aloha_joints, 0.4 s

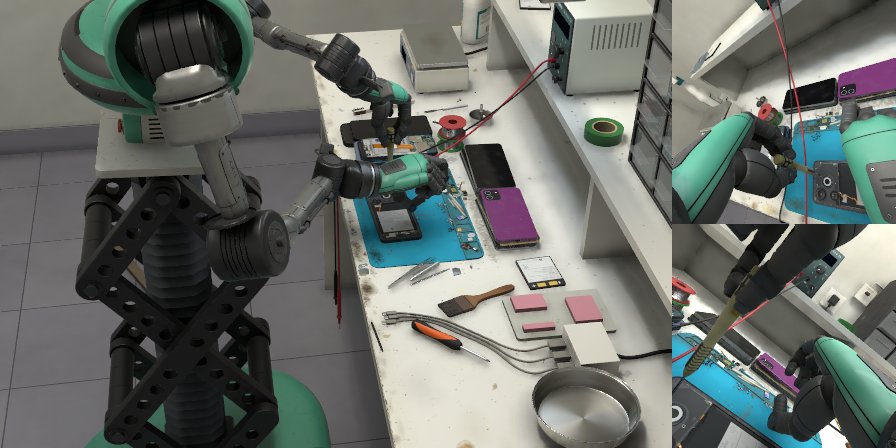R joints 14 19 -68 92 119 53 -89, 427 52 814, 60 12 -79, 77 16 62, 15, tips 17 26 106, 17 68 108, 7 44 74, -10 40 66, -21 39 59. L joints 20 37 -56 126 -5 -106 87, 362 138 887, 2 5 -100, -84 -53 -4, 6, tips 15 -36 124, 24 -57 125, 6 -58 125, -10 -41 61, -21 -40 54. Torso joints 343. Base. Camera 75 -1509 1888, 9 81 -58, 99 -12 -1
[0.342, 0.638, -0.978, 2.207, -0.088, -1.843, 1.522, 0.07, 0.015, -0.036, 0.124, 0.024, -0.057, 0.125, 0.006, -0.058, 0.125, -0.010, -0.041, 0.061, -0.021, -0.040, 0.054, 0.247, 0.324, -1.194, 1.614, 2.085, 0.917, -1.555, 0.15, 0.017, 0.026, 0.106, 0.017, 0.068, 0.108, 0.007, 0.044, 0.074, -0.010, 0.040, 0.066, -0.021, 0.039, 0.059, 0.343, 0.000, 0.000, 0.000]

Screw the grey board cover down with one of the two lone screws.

[0.340, 0.685, -0.980, 2.234, -0.057, -1.775, 1.466, 0.00, 0.017, -0.046, 0.122, 0.023, -0.052, 0.124, 0.006, -0.054, 0.123, -0.010, -0.042, 0.060, -0.021, -0.040, 0.054, 0.247, 0.323, -1.195, 1.614, 2.085, 0.918, -1.556, 0.16, 0.017, 0.025, 0.107, 0.017, 0.068, 0.108, 0.007, 0.044, 0.074, -0.010, 0.040, 0.066, -0.021, 0.039, 0.059, 0.343, 0.000, 0.000, 0.000]
